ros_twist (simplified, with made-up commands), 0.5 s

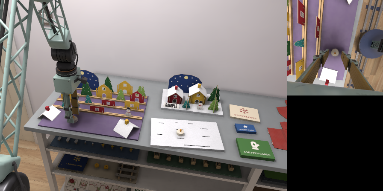R 642 79 52, 0 0 -100, -100 -3 0, 58. Camera -255 -398 857, 81 12 -57, 18 -98 5

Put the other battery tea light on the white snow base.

twist: {linear: {x: 0.000, y: 0.001, z: -0.025}, angular: {x: 0.00, y: 0.00, z: 0.00}}
gripper: {position: 0.058}
